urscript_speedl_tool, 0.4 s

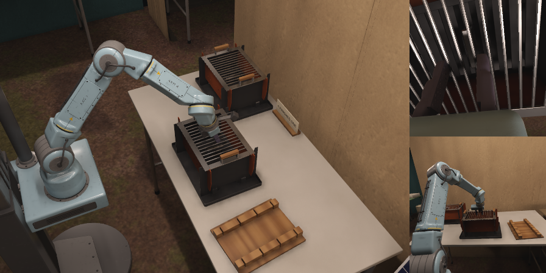R 17 1135 1094, 28 95 12, 41 0 -91, 36. Base. Camera 1300, -2 72 70, 100 2 0

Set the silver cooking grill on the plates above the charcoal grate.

speedl(in_tool([0.000, 0.000, 0.006, -0.01, 0.00, 0.00]), a=5)
rq_move(76)
set_base([0.000, 0.000, 0.000])
